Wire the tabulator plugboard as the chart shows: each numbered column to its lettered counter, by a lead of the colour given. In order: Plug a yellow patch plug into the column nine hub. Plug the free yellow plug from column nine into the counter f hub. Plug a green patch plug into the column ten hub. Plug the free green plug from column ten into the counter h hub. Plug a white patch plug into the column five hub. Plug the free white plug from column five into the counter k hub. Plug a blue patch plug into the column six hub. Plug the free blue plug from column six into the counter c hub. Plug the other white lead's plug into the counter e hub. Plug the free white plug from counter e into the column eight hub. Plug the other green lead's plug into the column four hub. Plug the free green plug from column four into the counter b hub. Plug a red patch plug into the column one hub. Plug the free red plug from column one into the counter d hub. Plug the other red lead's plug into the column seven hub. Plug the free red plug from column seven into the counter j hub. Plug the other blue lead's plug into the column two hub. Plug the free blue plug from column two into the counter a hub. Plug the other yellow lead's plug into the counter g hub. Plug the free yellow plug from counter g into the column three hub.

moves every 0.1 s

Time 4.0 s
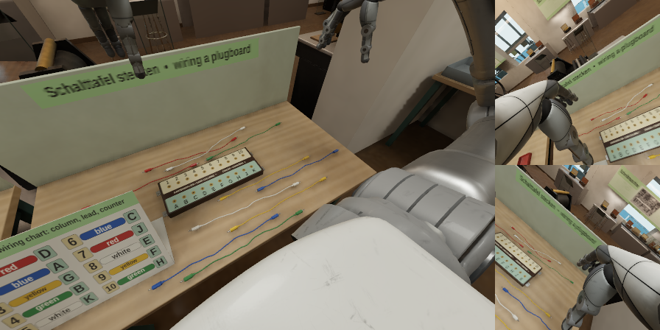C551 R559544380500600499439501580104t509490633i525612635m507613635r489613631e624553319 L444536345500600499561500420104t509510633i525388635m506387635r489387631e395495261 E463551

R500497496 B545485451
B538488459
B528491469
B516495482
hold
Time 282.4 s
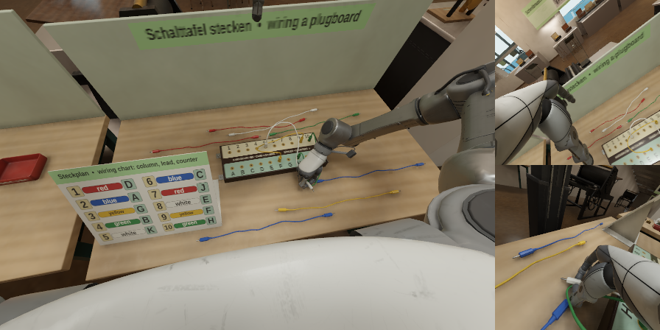C559 R561671328513597478415500448000t518542623i520565624m507547571r489544564e617557323 L502533359500600500518500402074t509510633i516388634m506453580r489456571e423491311 E490559

Rt502515494m500500497
Rt502515494m500501498r500501498
Rt502515494m500501498
Rt502515494r500501499
Rt502515494r500502499
Rt502515494
Rt502515493
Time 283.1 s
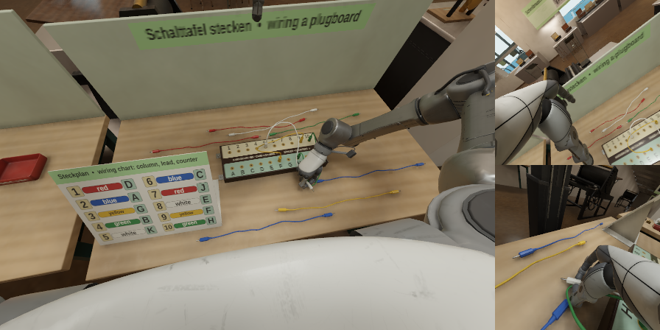C559 R561671328513597478415500448000t518542623i520565624m507548568r489547560e617557323 L502533359500600500518500402074t509510633i516388634m506453580r489456571e423491311 E490559

Rt502515493
Rt502515494
Rt502515494
Rt502515494
R500497499t502515494
R500489499t502515494
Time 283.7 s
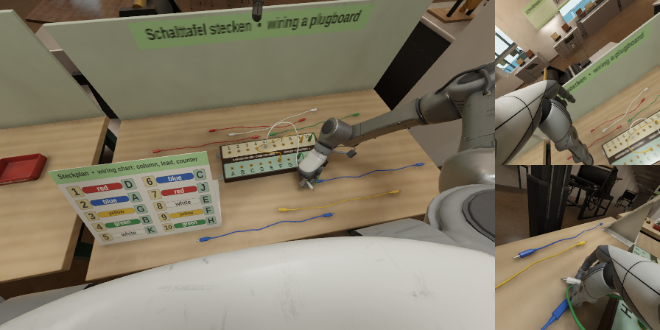C559 R561670328513597478415500448000t518542623i520565624m507548568r489547560e617557323 L502533359500600500518500402074t509510633i516388634m506453580r489456571e423491311 E490559

R500480499t502515494
R499469500501500501500t502515494
R500459501503499502500t502515493e509471495
R501449502506496504500t502515494
R502443503510494507500t502515494
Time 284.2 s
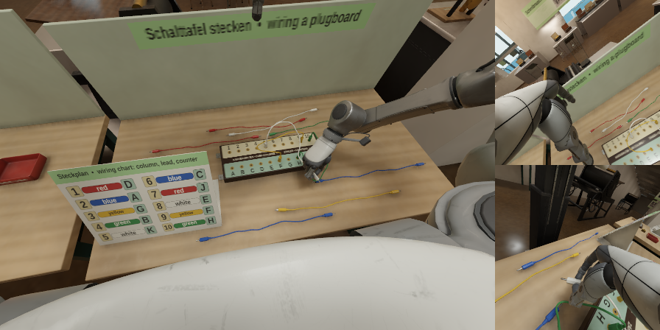C559 R561649330509599486417500445000t518542622i520565624m507548568r489547560e622543319 L502532359500600500518500402074t509510633i516388634m506453580r489456571e423491311 E490559

R503439505513493509500t502515494
R505440507515492511500t502515494
R508446514517490515500t502515494
R511457521519489517500t502515494
R512473526519489518500t502515494
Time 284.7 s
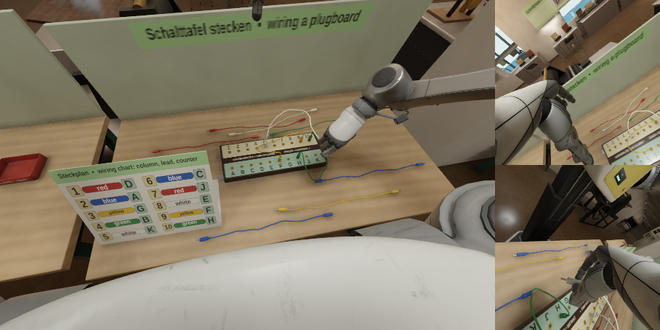C559 R564622339484597517427500431000t518542622i520565624m507548568r489547560e636528299 L502532359500600500518500402074t509510633i516388634m506453580r489456571e422491311 E490559

R512488529518490518500t502514494
R512497529516490518500t502514494
R512502527515491517500t502514494
R510505523515491518500t502514494e501514503
R509508519515491519500t502514494
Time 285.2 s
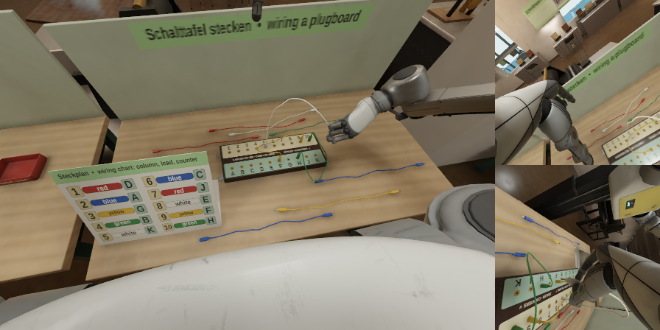C559 R569622354449578536441499419000t518542622i520565624m507548568r489547560e639533295 L502533359500600500518500402074t509510633i516388634m506453580r489456571e422491311 E490559

R508514515515491520500t502514494
R506523512514491519500t502514494
R504534508509494512500t502514494
R502542504504498505500t502514494
R499538501t502514494
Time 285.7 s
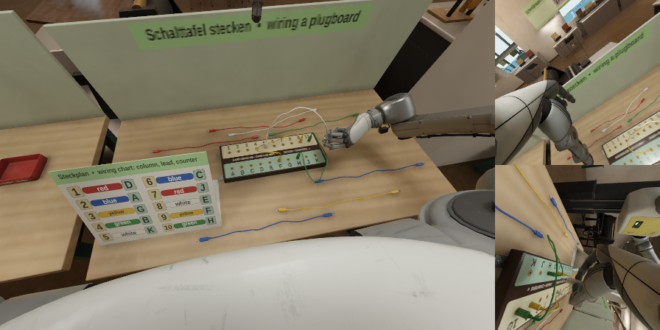C559 R571637360428557540451499413000t518542622i520565624m507548568r489547560e637549300 L502533359500600500518500402074t509510633i516388634m506453580r489456571e422491311 E490559

R499529499501500500500t502514494
R499514498t502514494
R499504498t502514494
Rt502514494
Rt502514494
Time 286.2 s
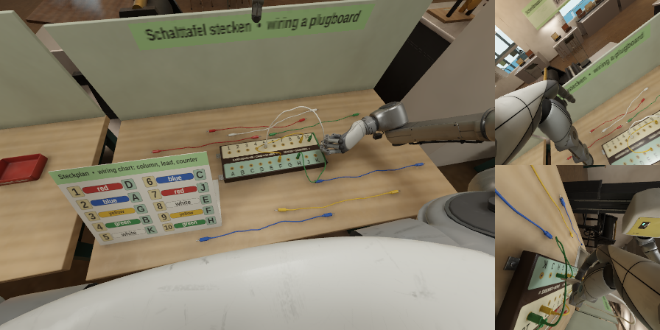C559 R571643360428557540451500413000t518542622i520565624m507548568r489547560e636554302 L502533359500600500518500402074t509510633i516388634m506453580r489456571e422491311 E490559

Rt502514494
Rt502514494
Rt502514494
Rt502514494
Rt502514494
Rt502514494
Rt502514494
Rt502514494
Rt502514494
Rt502514494
Rt502514494
Rt502514494
Rt502514494
Rt502514494
Rt502514494
Rt502514494
Rt502514494
Rt502514494
Rt502514494
Rt502514494
Rt502514494
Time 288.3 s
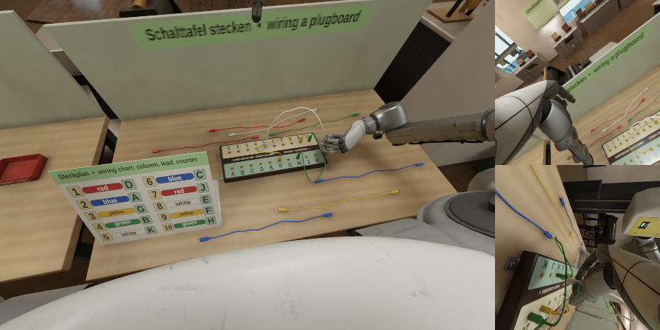C559 R571643360429557540451500413000t518542622i520565624m507548568r489547560e636554302 L502533359500600500518500402074t509510633i516388634m506453580r489456571e422491311 E490559

R501500500500500503500t502514494
R504502501500500508500t502514494
R506505501500500510500t502514494
R505508500500501508500t502514494e494519506
R503511500500501505500t502514494e493514506
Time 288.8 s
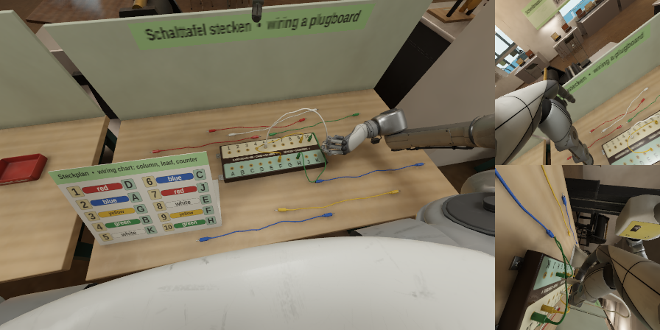C559 R573646360422548540451493413000t518542622i520565624m507548568r489547560e634560302 L502533359500600500518500402074t509510633i516388634m506453580r489456571e422491311 E490559

R500512500500500502500t502514494e492515508
R499514499t502514494
R498517498t502514494
R499514498t502514494
R499508499t502515494
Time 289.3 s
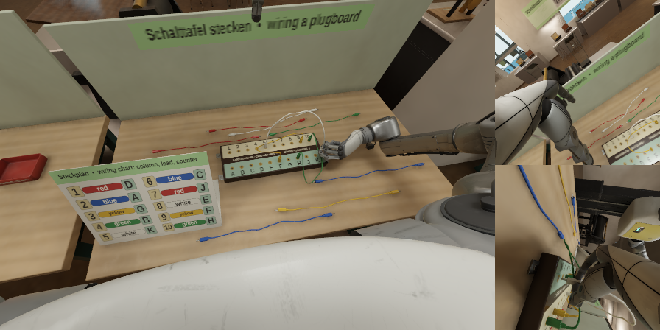C559 R573654360421547540451492413000t518542622i520565624m507548568r489547560e631567304 L502533359500600500518500402074t509510633i516388634m506453580r489456571e422491311 E490559

R498502499t502515494
R496500499t502514494
R494499499t502514494
R493499499t502515494
R494499499t502515494
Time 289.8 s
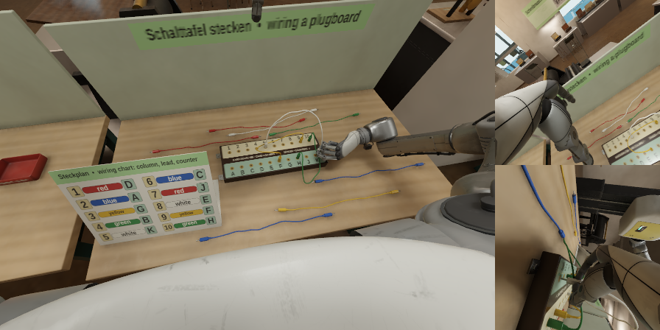C559 R571654361421547540451493413000t518542622i520565624m507548568r489547560e631568305 L502533359500600500518500402074t509510633i516388634m506453580r489456571e422491311 E490559

Rt502514494
Rt502514494
Rt502515494
Rt502515494
Rt502514494
Rt502514494
Rt502515494
Rt502515494
R499499499500500499500t502514494
R499500499t502514494
R499502499t502515494
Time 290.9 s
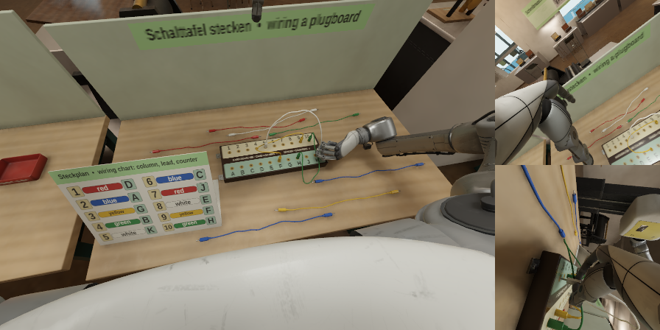C559 R571655361422548540451493413000t518542622i520565624m507548568r489547560e631568305 L502533359500600500518500402074t509510633i516388634m506453580r489456571e422491311 E490559

R499503498t502515494
R499503498t502514494
R499502499t502514494
Rt502514494
Rt502514494
